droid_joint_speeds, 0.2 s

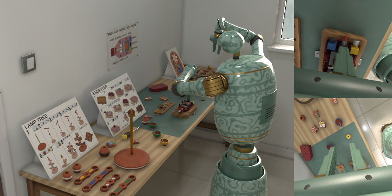R joints 133 61 -87 110 161 -149 22, 456 -334 379, 20 -17 -97, -98 1 -20, 29. L joints 79 -7 -74 70 105 -124 -139, 494 -87 80, 0 1 -100, -96 -27 0, 0. Torso joints 247. Base. Camera -973 1906 1079, 63 -68 -38, -73 -68 1

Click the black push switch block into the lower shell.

[0.00, 0.00, 0.00, 0.00, 0.00, 0.00, 0.00, 0.74, -0.03, 0.00, -0.01, 0.00, -0.04, 0.03, -0.01, 1.00, 0.000, 0.000, 0.000, 0.00]
